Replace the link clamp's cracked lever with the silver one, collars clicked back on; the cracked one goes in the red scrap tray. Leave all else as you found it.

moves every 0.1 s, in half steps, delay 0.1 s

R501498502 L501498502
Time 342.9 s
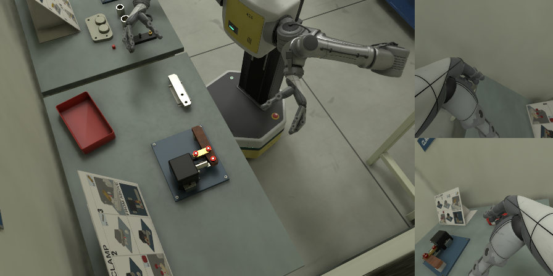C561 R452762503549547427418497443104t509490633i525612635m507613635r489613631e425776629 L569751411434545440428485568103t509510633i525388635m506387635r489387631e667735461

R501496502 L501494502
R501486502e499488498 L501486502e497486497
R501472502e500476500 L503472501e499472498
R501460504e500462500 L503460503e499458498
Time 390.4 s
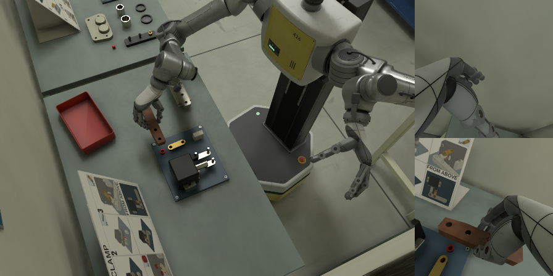C561 R458786427514595472409501458030t515527634i525573636m506574635r488574631e474780530 L588710342429545446434485573103t509510633i525388635m506387635r489387631e691694384

R388492532t503538485e481472532
R389492533501502502500t503538485e483472525
R389492533t503538485e483470518
R388492532t503538485e486468513
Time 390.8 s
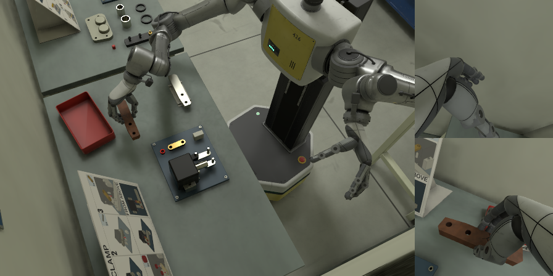C561 R435786433514595473409501458030t515527634i525573636m506574636r488574631e470775537 L588710342429545446434485573103t509510633i525388635m506387635r489387631e691694384

R388492532t503538485e485468507
R388492532t503538485e485466499
R388492532499502503500t503538485e484466491
R390494531t503538485e486464484
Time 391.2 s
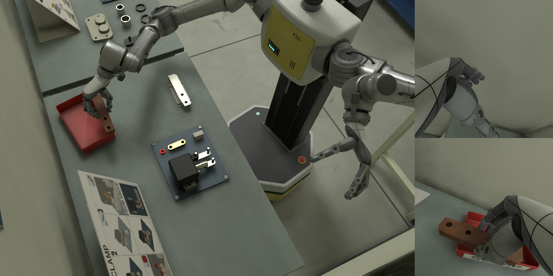C561 R411787439514595473409501459030t515527634i525573636m506574636r488574631e467769539 L588710342429545446434485573103t509510633i525388635m506387635r489387631e691694384

R406514528t503538485
R424534524t503538485
R456544515t503538485
R485536505t503538485
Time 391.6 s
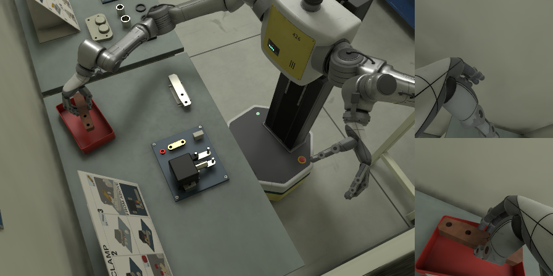C561 R392792444513595472409501459030t515527634i525573636m506574636r488574631e465764536 L588710342429545446434485573103t509510633i525388635m506387635r489387631e691694384

R503520501t503538485
Rt503538485
Rt503538485
Rt503538485
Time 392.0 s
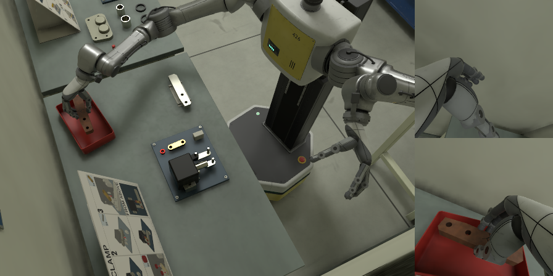C561 R391797444513595472409500459030t515527634i525573636m506574636r488574631e466766535 L588710342429545446434485573103t509510633i525388635m506387635r489387631e691694384

Rt503538485
Rt503538485
R503490501t503538485
R504490501t503538485
Rt503538485
Rt503538485
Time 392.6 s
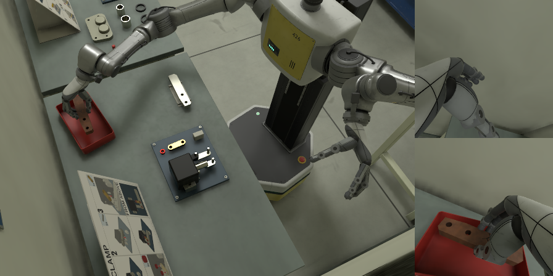C561 R391797444512595472409500459030t515527634i525573636m506574636r488574631e466766535 L588710342429545446434485573103t509510633i525388635m506387635r489387631e691694384

Rt503538485
Rt503538485
R501500504t503538485
R499516504500502500500t503538485
R498536507t503538485
R499550504t503538485
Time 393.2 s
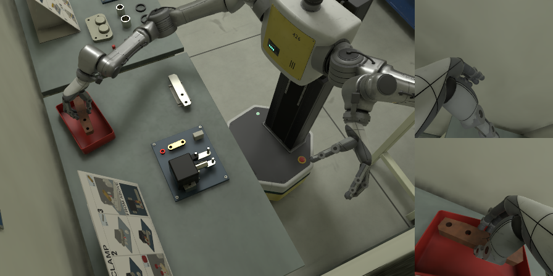C561 R391799444512595472408500460030t515527634i525573636m506574636r488574631e466767535 L588710342429545446434485573103t509510633i525388635m506387635r489387631e691694384

R501550504t503538485
R503536503t503538485i497476492
R503520503t503538485
R503512503t503538484m500488495
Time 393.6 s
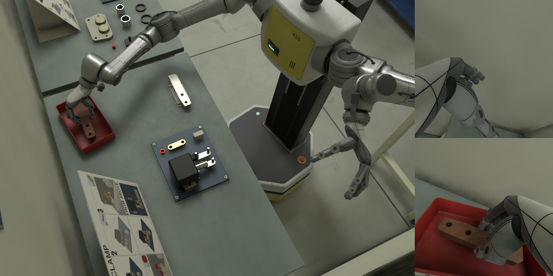C561 R391810444513595472408500460030t515527634i525573636m506574636r488574631e469771534 L588710342429545446434485573103t509510633i525388635m506387635r489387631e691694384

R503508503t502538484
Rt502538484
Rt502538485
Rt502538485
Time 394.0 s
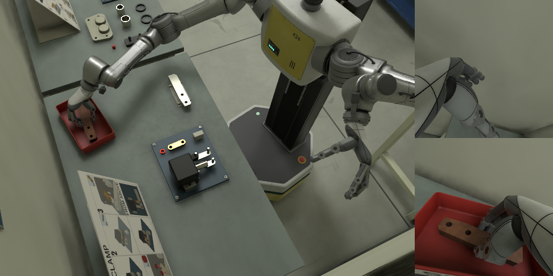C561 R391814444512595472408500460030t515527634i525573636m507573635r488574631e469773533 L588710342429545446434485573103t509510633i525388635m506387635r489387631e691694384

Rt502538485
R503498501t501520494i498488497m500494498r500497499
Rt500500499i500500501m500499500r500501500
Rt500499500i500501500m500501500
Rr500501500
Ri500501499m500501499r500501500
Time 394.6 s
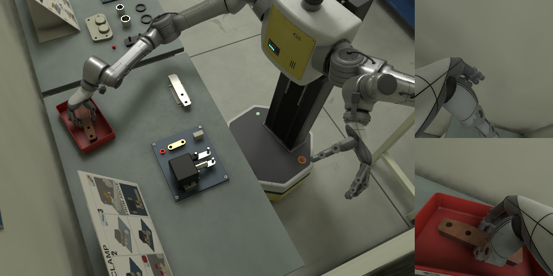C561 R391813444512595472408500460034t514524634i525575636m507575636r488575631e469773533 L588710342429545446434485573103t509510633i525388635m506387635r489387631e691694384

Rt500500499m500501500r500501500
R501500504t499496500i500505500m500505500r500505500
Rt499493500i500508500m500508500r500508500
R501490502t499495500i500506500m500506500
R501474502t500498500r500502500
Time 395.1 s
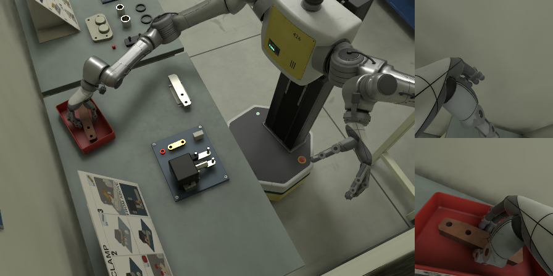C561 R391814444512595472408500460045t514520634i525581636m507581635r488582631e469773533 L588710342429545446434485573103t509510633i525388635m506387635r489387631e691694384

R501454502m500499500
R501436504t500501500i500499500
R503418501e482462504
R503406501
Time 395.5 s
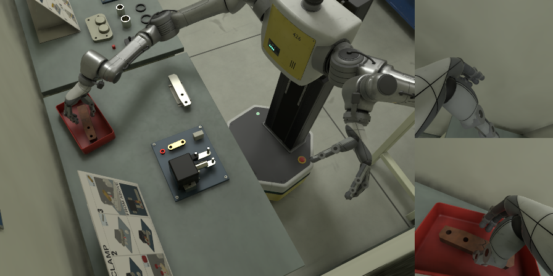C561 R391804444512595472408500460046t513519634i525582636m507582635r488582631e468770534 L588710342429545446434485573103t509510633i525388635m506387635r489387631e691694384

R501404502
R501408502
R501426502
R503446501
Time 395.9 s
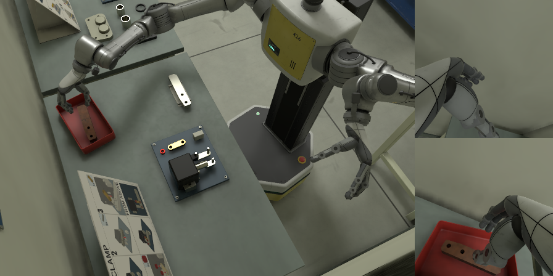C561 R391785444512595472408500460046t514520634i525582636m507581635r488582631e464761535 L588710342429545446434485573103t509510633i525388635m506387635r489387631e691694384

R501466502
hold
hold
hold
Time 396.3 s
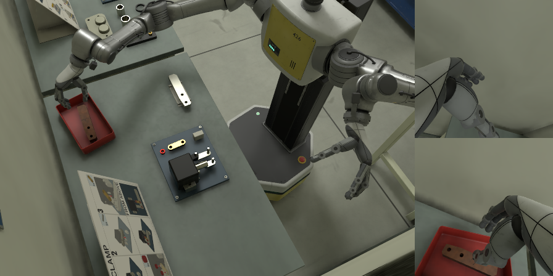C561 R391779444512595472408500460046t514520634i525582636m507581635r488582631e463758534 L588710342429545446434485573103t509510633i525388635m506387635r489387631e691694384

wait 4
R501500504
hold
hold
hold
B496501500
B484503499
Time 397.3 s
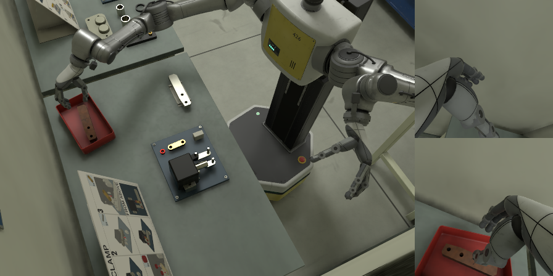C561 R391780444512595472408500460046t514520634i525582636m507581635r488582631e463758534 L588710342429545446434485573103t509510633i525388635m506387635r489387631e691694384

B468506498
B455509497
B450510497
B455509497
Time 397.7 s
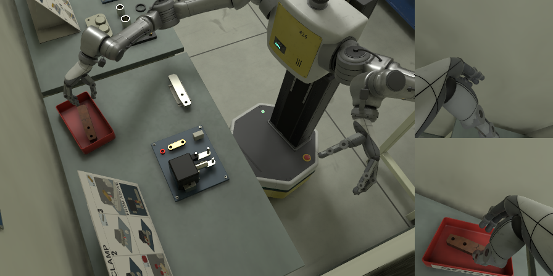C561 R403779452512595472408500461046t514520634i525582636m507581635r488582631e479758543 L600710349429545446434485574103t509510633i525388635m506387635r489387631e706694391

B466507497
B482504498
R488510496
hold
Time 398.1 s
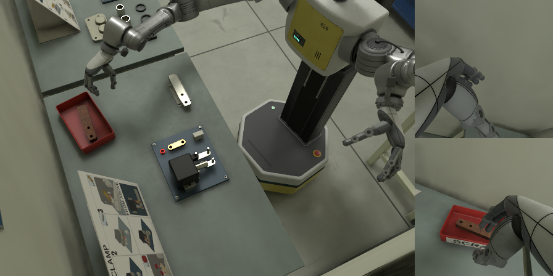C561 R415779458512595472408500461046t514520634i525581636m507581635r488582631e487758547 L612709354428545447435484574103t509510633i525388635m506387635r489387631e712694393

hold
hold
hold
hold
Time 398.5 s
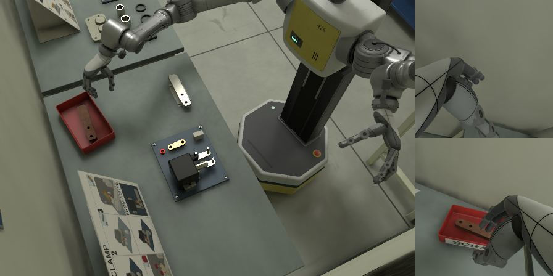C561 R414780458512595472408500461046t514520634i525581636m507581635r488582631e487758547 L610710353429545447435485574103t509510633i525388635m506387635r489387631e713694394

hold
hold
hold
hold
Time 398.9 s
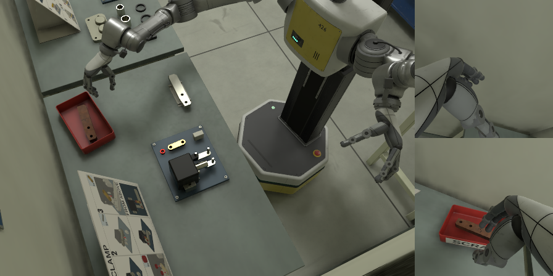C561 R414780458512595472408500461046t514520634i525581636m507581635r488582631e487758547 L610710353429545447435485574103t509510633i525388635m506387635r489387631e713694394

R520502510t500497500i500503500m499503500r500503500
R542508517
R566518526m500503500
R583522533499498498500
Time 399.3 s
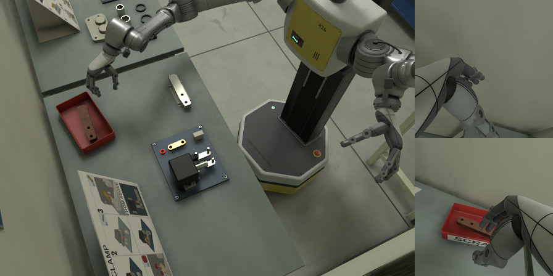C561 R419781460511595472408500461050t513518634i525584636m506584635r488585631e489762554 L610710354428545447435485574103t509510633i525388635m506387635r489387631e713694394

R596526539
R602526539499496498500
R605528541
R605528541
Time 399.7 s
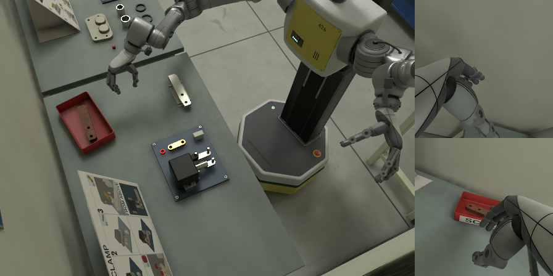C561 R436785467511595472408499461051t513517634i525584636m507585635r488585631e493770565 L610710354428545447435485574103t509510633i525388635m506387635r489387631e713694394

R604528539501498497500e532528563
R604528539
R605528541501496497500
R602530539
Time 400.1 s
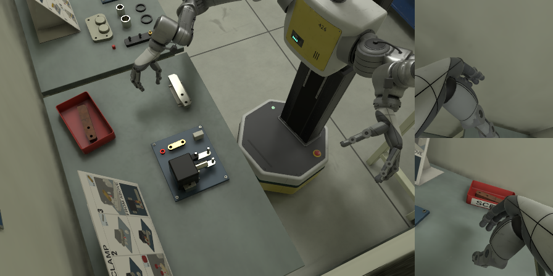C561 R460792476511595472408499460051t513517634i525584636m507585635r488585631e502778582 L610710354428545447435485574103t509510633i525388635m506387635r489387631e713694394

R599530536
R590530535499498498500
R570526527
R546522518
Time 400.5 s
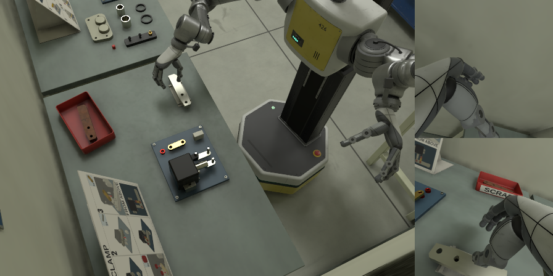C561 R477797482512595471409499459051t513517634i525584636m507585635r488585631e509783589 L610710354428545447435485574103t509510633i525388635m506387635r489387631e713694394

R524512509
hold
hold
hold
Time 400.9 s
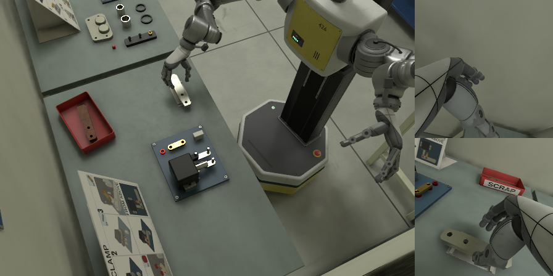C561 R483800485512595471409499458051t513517634i525584636m507585635r488585631e512786592 L610710354428545447435485574103t509510633i525388635m506387635r489387631e713694394

R501516502
R500534500
R500544500
R500542500
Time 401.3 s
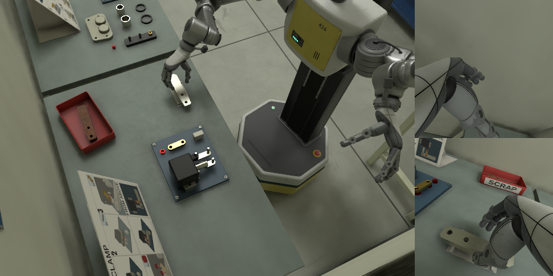C561 R483804484513595472409500458051t513517634i525584636m507585635r488585631e513787592 L610710354428545447435485574103t509510633i525388635m506387635r489387631e713694394

R501536502
R501528502t500502501i500497500m500498500r500498500
R501516502t501505501i500494500m500495500r500495500
R501506502t501505500m500495500
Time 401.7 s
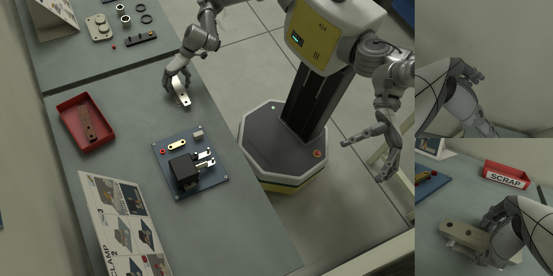C561 R483812484513595472409500458049t513518634i525583636m507584635r488584631e517791593 L610710354428545447435485574103t509510633i525388635m506387635r489387631e713694394

Rt501506500i500494500m500495500r500495500
Rt501505500i500494500m500495500r500495500
Rt501504500i500493500m500495500r500495500
Rt501505500i500493500m500495500r500495500
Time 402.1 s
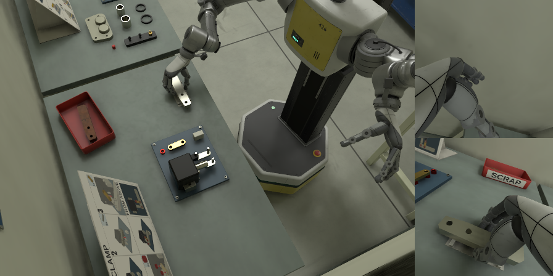C561 R483812484513595472409500458035t514525634i525576636m507577635r488577631e517791593 L610710354428545447435485574103t509510633i525388635m506387635r489387631e713694394

Rt500501500i500499499m500495500r500495500
Rt500502500i500496499m500499500r500494500
Rt501516496i499488497m500496498r500497499
Rt503531490i498480495m499492497r500495498
Rt505541484i497476492m499489496r500493498
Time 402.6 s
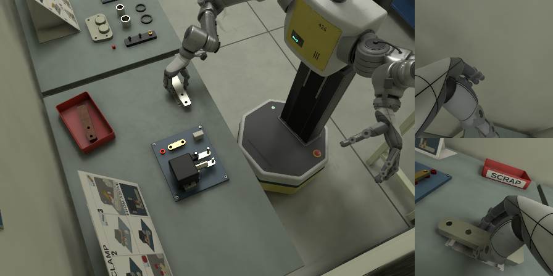C561 R483812484513595472409500458032t514525635i525573636m507574636r488573632e517791593 L610710354428545447435485574103t509510633i525388635m506387635r489387631e713694394

R503498501t504539484i497476491r500494498
Rt504540484i497474491m500488496
Rt504539484
Rt504539484
R503496501t504539484
R503490501t504539484
R501478502t504539484
R501460502t504540484
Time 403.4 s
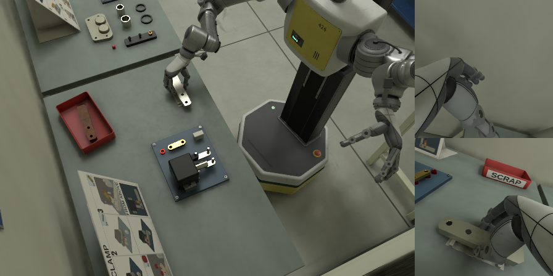C561 R483812484513595472409500458030t515527634i525573636m507573635r488573631e517791593 L610710354429545447435485574103t509510633i525388635m506387635r489387631e713694394

R502438499t504540484
R503412497t504540484e457460485
R506400487t504540484e446454472
R516412459t504540484e445470438
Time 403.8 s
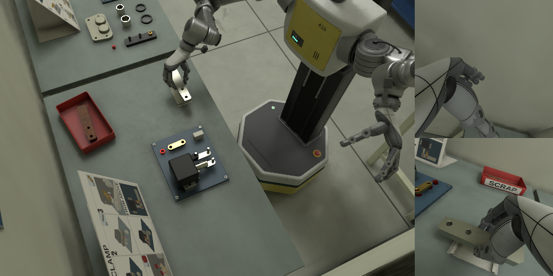C561 R483799484513595471409499458030t515527634i525573636m507573635r488573631e513787591 L610710354429545447435485574103t509510633i525388635m506387635r489387631e713694394

R529436429t504540484e449488405
R538462407t504540484e460502387
R541482402t504540484e473510384
R540490400t504540484r501495499e484510383
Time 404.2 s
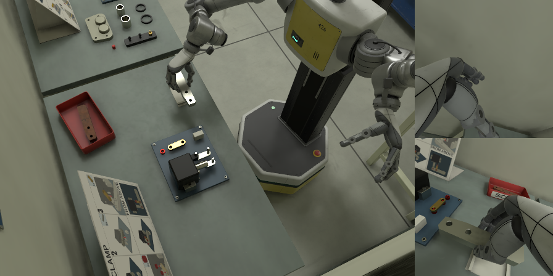C561 R490789466513595472409500458030t515527634i525573636m507573635r488573631e502784569 L610710353429545447435485574103t509510633i525388635m506387635r489387631e713694394

R541492402500500500500t504540484e489508386
R541492402t504540484e496504387
R541494402t504540484r500494498e501500392
R539494402t504540484e505496397
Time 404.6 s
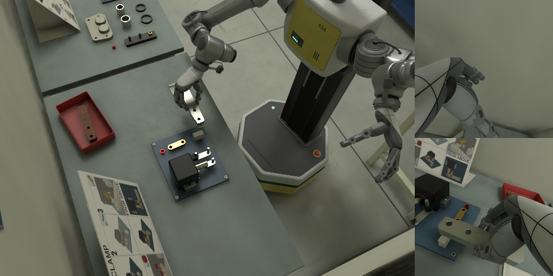C561 R498789444513595472409500459030t515527634i525573636m507573635r489573631e501786545 L610710353429545447435485574103t509510633i525388635m506387635r489387631e713694394

R538494407t504540484e509494402
R536496418t504540484e513494415
R529500431t504540484e515494432
R524504441t504540484e516496442
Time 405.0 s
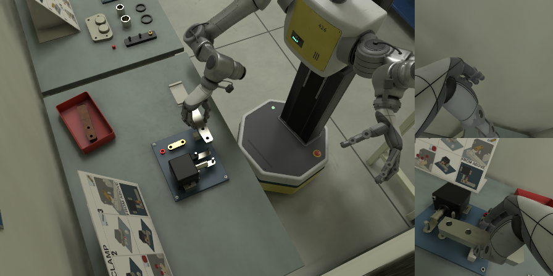C561 R505790428513595473409500458030t515527634i525573636m507573635r489573631e503785531 L610710353429545447435485574103t509510633i525388635m506387635r489387631e713694394

R522504446t503540484r500495499e516496446
R520504453t503540484e513496458
R516502465t503540484e510496467
R509498484t503540484r500494498e507498483
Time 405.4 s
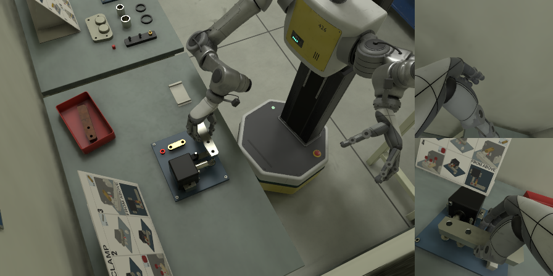C561 R510792416513595472409500458030t515527634i525573636m507573635r489573631e507784519 L610710353429545447435485574103t509510633i525388635m506387635r489387631e713694394

Rt503540484e502500493
R499492504t503540484
Rt503540484
Rt503540484
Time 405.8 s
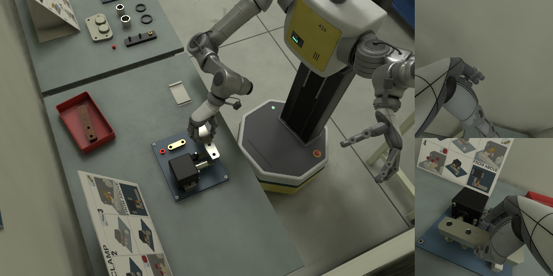C561 R510793415513595472409500459030t515527634i525573636m507573635r488573631e508784517 L610710354429545447435485574103t509510633i525388635m506387635r489387631e713694394

R499500503t503540484
R497506503t503540484
R497512503t503540484
R497514505t503540484
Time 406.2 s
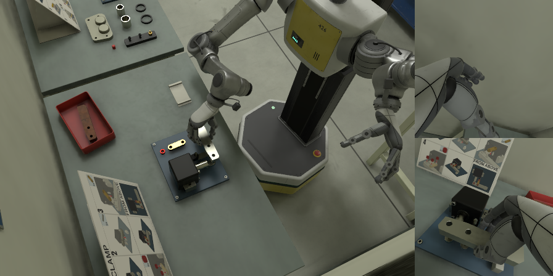C561 R510794414513595472409500458030t515527634i525573636m507573635r488573631e508785518 L610710353428545447435485574103t509510633i525388635m506387635r489387631e713694394

R499518504t503540484
R499520504t503540484i497475491
R501520504t503540484
R501522504t503540483e503508508
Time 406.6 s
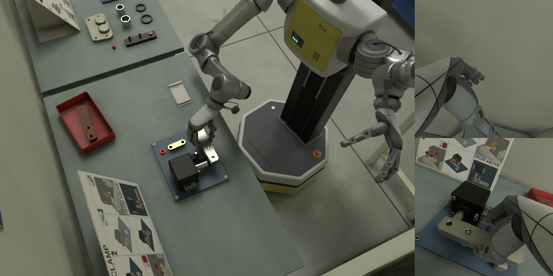C561 R509800414513595472409500458030t515527634i524572636m507573635r488573631e509787519 L610710353428545447435485574103t509510633i525388635m506387635r489387631e713694394

R499518504t503540484i498475491e502504506
R499512504t503540484m500489496r500495499e501504504
R499502504t503540484e503502501
Rt503540483e499498498
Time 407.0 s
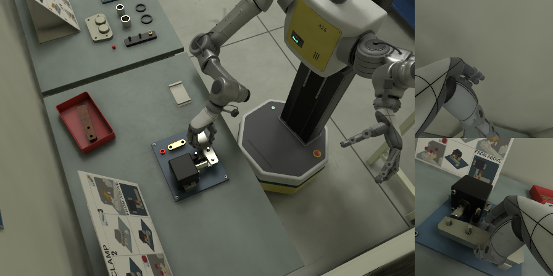C561 R509804414513595472409500458030t515527634i525573636m507573635r488573631e510789521 L610710353428545447435485574103t509510633i525388635m506387635r489387631e713694394

Rt503540483
Rt503540483
R501502502t501531489i498481494m499492497r500496499
Rt500511498i499493499m500497499r500499500
R501500504t500500501i500501500m500501500r500501500
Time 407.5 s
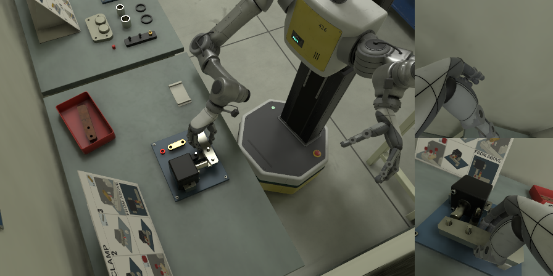C561 R509804414512595472409500458030t515526634i525573636m507573635r488573631e510789521 L610710354428545447435485574103t509510633i525388635m506387635r489387631e713694394

Rt500499500
R501500502i500501500m500501500r500501500
Rt500500499m500501500r500501500
Rt500498500i500503500m500503500r500503500
Rt499495499i500506499m500506500r500506500
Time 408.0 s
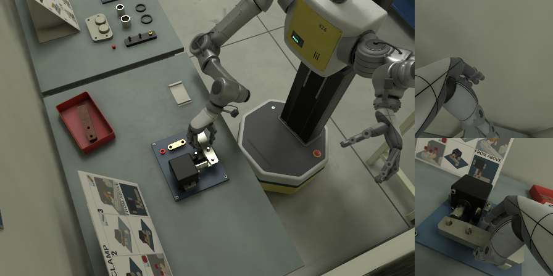C561 R509804414513595472409500458036t514524634i525575636m507576636r488576632e510789521 L610710353428545447435485574103t509510633i525388635m506387635r489387631e713694393

R501494504t499493499i500508499m500509500r500509500
R501478504t499496500m500506500
R501462504500498500500i500503500m500502500r500503500
R501460504501490504500t500501500
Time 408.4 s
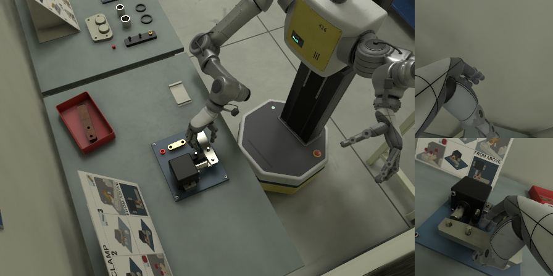C561 R510802415513595472409500458049t513518634i525583635m507584636r488584632e510788521 L610710353428545447435485574103t509510633i525388635m506387635r489387631e713694394

R500468506503480509500t500501500
R497474510504472513500
R493476511505468515500
R489476512505466515500e466464524
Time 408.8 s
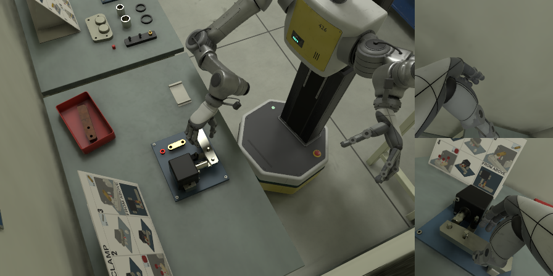C561 R509795416509597477419494442048t513519634i525583636m507583636r488584632e504782522 L610710353428545447435485574103t509510633i525388635m506387635r489387631e713694394

R482476517505466515500
R477476518505466515500
R477478518504470513500
R482482515503476509500
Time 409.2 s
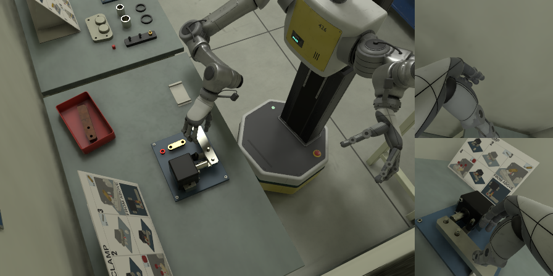C561 R505791418504598482434489426048t513519634i525583636m507583636r488584632e499777527 L610710353428545447435485574103t509510633i525388635m506387635r489387631e713694394

R487488511502484506500
R494492506
R499496503500498500500
R501498502
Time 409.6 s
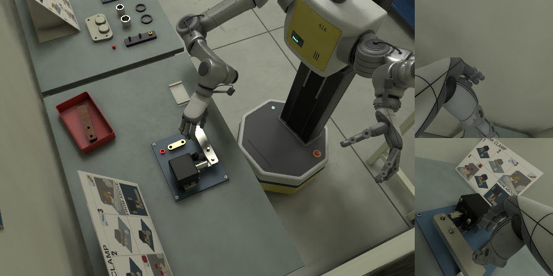C561 R503789420502599484442488420048t513519634i525583636m507583636r488584632e496773530 L610710353428545447435485574103t509510633i525388635m506387635r489387631e713694394

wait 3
R499498504
hold
R499498504
hold
hold
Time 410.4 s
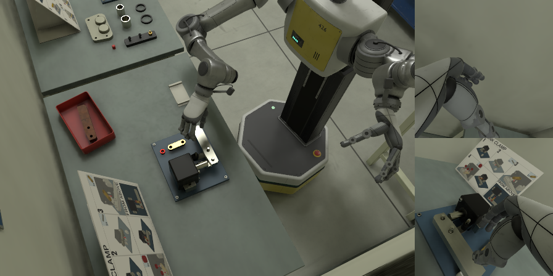C561 R502789420502599484442488420048t513519634i525583636m507583636r488584632e496773531 L610710353428545447435485574103t509510633i525388635m506387635r489387631e713694394

hold
Rt500499500i500501500m499499499
Rt499493501i498508501m499489494r500493498
Rt497483501i495519501m499473478r500475486
Rt496476500i493524500m500467457r500463465
Rt497478498i494520498m500479459r500469449
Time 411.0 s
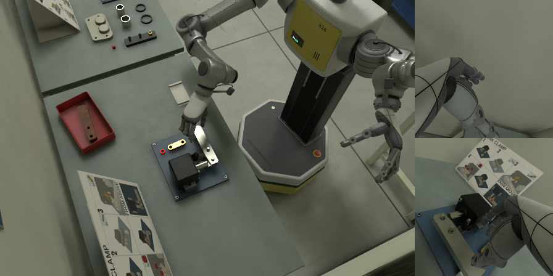C561 R502789420502599484442488420056t511507635i522597637m506562620r488566623e496773531 L610710353428545447435485574103t509510633i525388635m506387635r489387631e713694394

Ri498511498m501492474r501485460
Ri498504499m501497490
Rm501499493r501499493
Rr500501495
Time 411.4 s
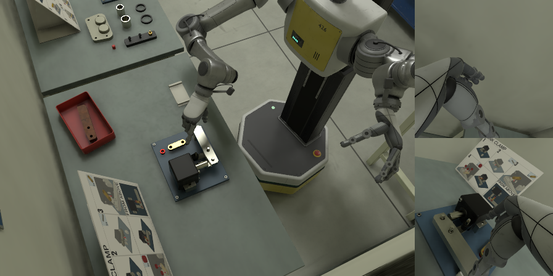C561 R502789420502599484442488420073t509490633i517612635m507546584r489542575e496773531 L610710353428545447435485574103t509510633i525388635m506387635r489387631e713694394

R499500503501496502500t501505501i500497501r500501496
R494500502501492504500t502509501i500495501
R486500503503484508500t502511501i500492501
R479502501504476511500t502511500i500490500
